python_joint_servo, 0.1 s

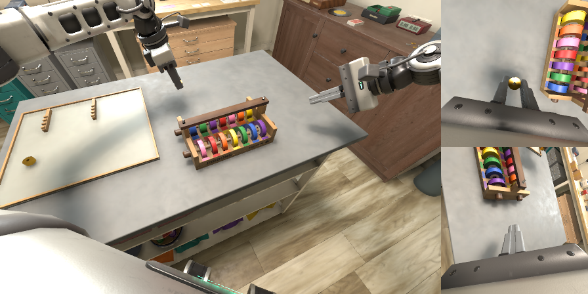R joints 88 38 -97 73 -49 50 56, 577 -95 117, 17 72 -68, 56 50 67, 0. L joints 86 52 -85 76 -86 78 -30, 552 303 108, 16 -20 -97, -80 -60 -1, 25. Torso joints 422. Base. Head 18 52. Camera 112 23 428, 59 19 -79, 31 -95 0
right.servo_j([1.530, 0.662, -1.700, 1.269, -0.856, 0.865, 0.969])
right.gripper.move(0.000)
left.servo_j([1.506, 0.909, -1.489, 1.334, -1.495, 1.365, -0.519])
left.gripper.move(0.025)
torso.move(0.422)
base.move(0.000, 0.000, 0.000)
head.move(0.312, 0.906)

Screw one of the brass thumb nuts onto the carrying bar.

right.servo_j([1.530, 0.663, -1.700, 1.270, -0.856, 0.864, 0.970])
left.servo_j([1.528, 0.821, -1.479, 1.396, -1.511, 1.379, -0.380])
left.gripper.move(0.017)
head.move(0.311, 0.906)
